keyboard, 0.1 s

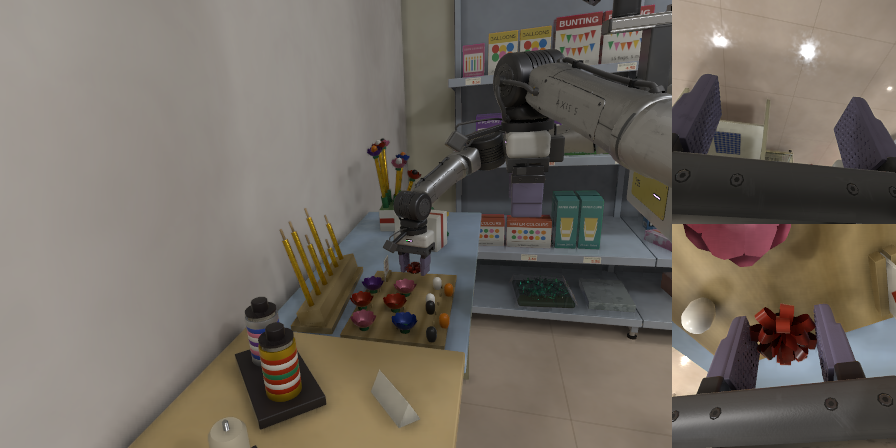R 169 473 1046, 0 100 0, -82 0 57, 47. L 268 184 621, 0 100 0, 34 0 94, 94. Base. Camera 525, -3 30 95, 100 9 0

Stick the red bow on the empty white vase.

R> r9 w4 x1
